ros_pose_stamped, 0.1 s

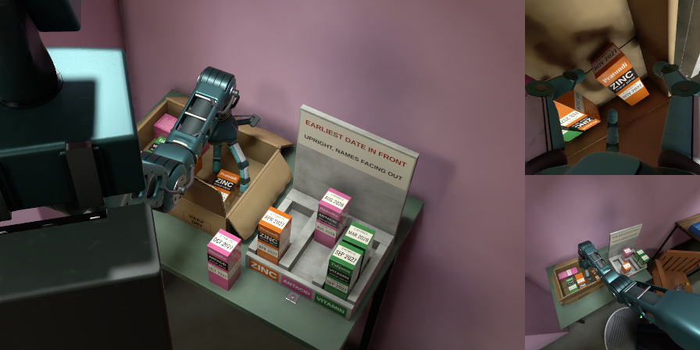R 457 -249 846, -38 12 -92, -89 22 39, 102, tips 0 -54 153, 64 37 154, -44 25 153. Camera -524 -100 2002, 63 -17 -76, -22 -97 3
pose: {position: {x: 0.4570, y: -0.2491, z: 0.8456}, orientation: {x: 0.601, y: -0.773, z: -0.167, w: 0.113}}
gripper: {position: 0.1024}
thumb: {thumb_x: 0.0000, thumb_y: -0.0541, thumb_z: 0.1528}
index: {index_x: 0.0641, index_y: 0.0370, index_z: 0.1538}
middle: {middle_x: -0.0436, middle_y: 0.0252, middle_z: 0.1525}

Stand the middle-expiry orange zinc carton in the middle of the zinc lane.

pose: {position: {x: 0.4521, y: -0.2538, z: 0.8464}, orientation: {x: 0.601, y: -0.773, z: -0.167, w: 0.114}}
gripper: {position: 0.1023}
thumb: {thumb_x: 0.0000, thumb_y: -0.0521, thumb_z: 0.1528}
index: {index_x: 0.0679, index_y: 0.0386, index_z: 0.1529}
middle: {middle_x: -0.0430, middle_y: 0.0252, middle_z: 0.1525}
